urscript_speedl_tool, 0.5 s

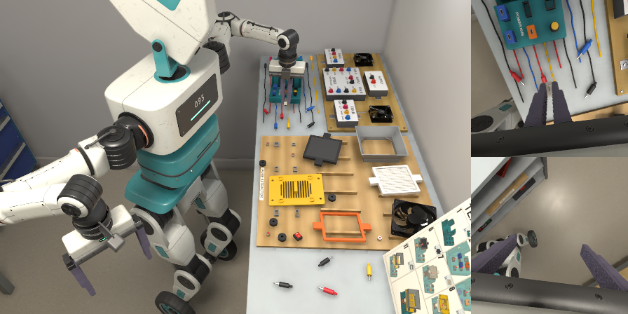R -307 764 446, 0 100 0, -79 0 -61, 128. L 146 909 1263, 0 100 -1, 98 0 -22, 11. Base. Camera 993, -4 69 72, 100 6 0

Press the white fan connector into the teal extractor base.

speedl(in_tool([0.000, 0.000, 0.000, 0.00, 0.00, 0.00]), a=5) # right
rq_move(0) # right
speedl(in_tool([0.239, -0.034, 0.000, 0.00, 0.00, -0.09]), a=5) # left
rq_move(255) # left
set_base([0.000, 0.000, 0.000])
